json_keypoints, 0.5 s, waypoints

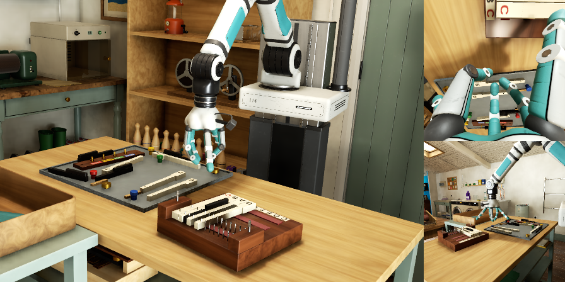R 604 -8 931, -1 0 -100, 34 -94 0, 19, tips 0 -18 146, 111 -36 131, 10 14 147, -10 14 147, -112 -37 130. Base. Camera 1815 628 1358, -86 -43 -26, -46 89 5
{"arm": {"points": [605.1, -7.5, 1050.9, 597.4, 10.7, 930.9, 610.9, -26.3, 930.9], "thumb": [0.0, -18.1, 146.3], "index": [111.0, -35.9, 131.0], "middle": [10.0, 14.2, 146.6], "ring": [-10.1, 14.4, 146.6], "little": [-112.2, -36.5, 129.8]}, "base": [0.0, 0.0, 0.000]}

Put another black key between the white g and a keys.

{"arm": {"points": [462.4, -131.3, 1048.6, 446.7, -119.7, 928.5, 477.8, -144.8, 928.7], "thumb": [0.0, -18.2, 146.2], "index": [113.3, -36.6, 129.1], "middle": [9.6, 13.9, 146.2], "little": [-112.6, -36.6, 129.5]}, "base": [-0.1, -0.2, 0.000]}
